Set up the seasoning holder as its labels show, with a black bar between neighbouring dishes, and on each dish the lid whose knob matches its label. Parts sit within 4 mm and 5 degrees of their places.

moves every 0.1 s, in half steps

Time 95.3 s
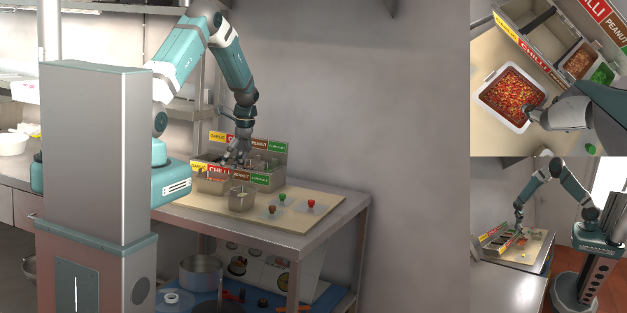C514 R508619685471580448539560570000t555545617i521549622m505540564e481502631

R502506492500512500500
R501504497
R499502498500502500500
R500500500
hold
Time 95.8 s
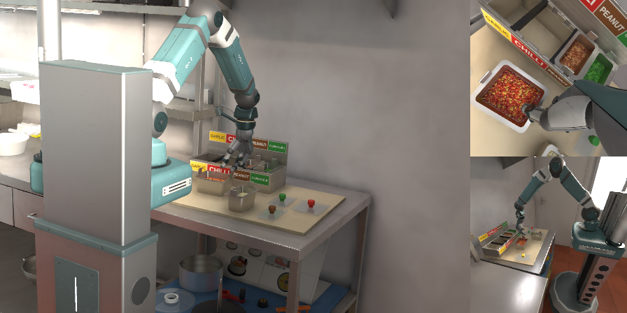C514 R508620684468580449543560568000t555545617i521549622m505540564e482502630

Rt493500502i500494496
hold
hold
hold
hold
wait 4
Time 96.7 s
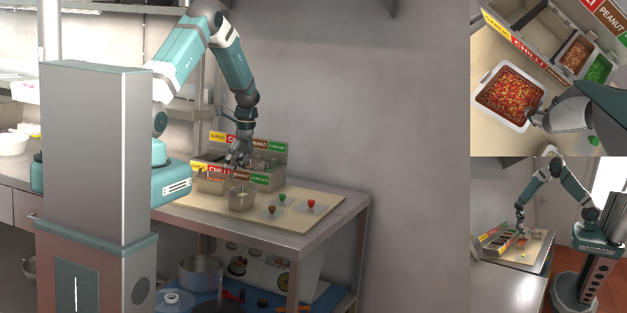C514 R508620684468580449543560568000t548545619i521544618m505540564e482502630

hold
R500508500
R500518500
R500528500
R500530500500498500500
R500524500
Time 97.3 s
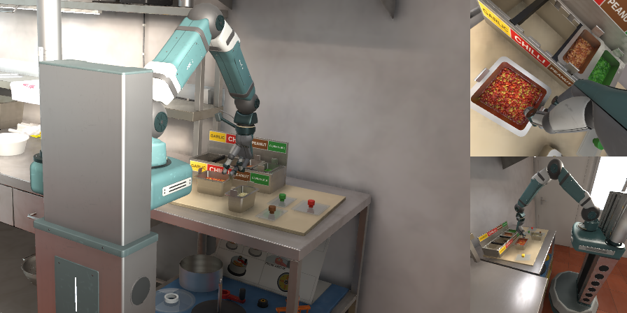C514 R508624684468580449543560568000t548545619i521544618m505540564e483505633

R500516500
R501508502
hold
R500500500
hold
Rt488509498
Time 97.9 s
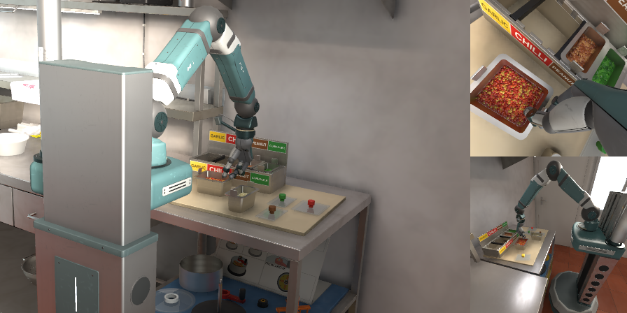C514 R508627684468580449542560568000t548545619i521544618m505540564e483506633

Rt482511497
Rt483510498
Rt482509497
Rt481511496i500499499
Rt481512495i500498498
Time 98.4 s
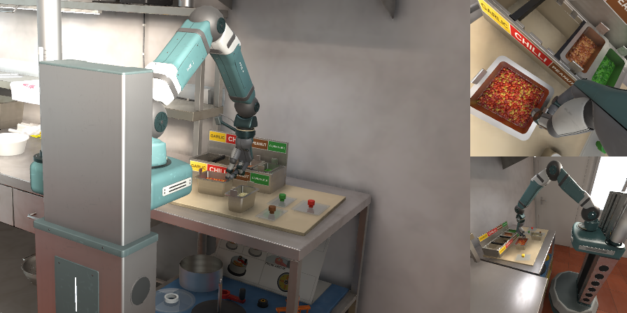C514 R508627684468580449542560568000t538552618i520544618m505540564e483506633

Rt481513495
Rt482513494i499496497
Rt482514494i499495497
hold
hold
hold
